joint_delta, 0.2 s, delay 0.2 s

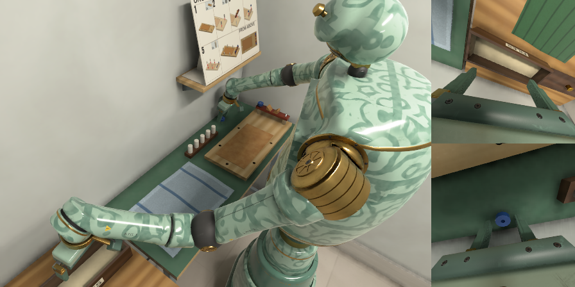R joints 42 50 -60 53 83 -58 29, 489 -507 25, 23 -6 -97, 21 98 -1, 50. L joints 38 5 28 81 40 -126 16, 530 418 179, 26 -1 -97, 0 100 -1, 110. Torso joints 447. Base. Camera 125 608 882, 24 -70 -67, -92 -38 6

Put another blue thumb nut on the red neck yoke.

R499487501477497511485500 B500500500
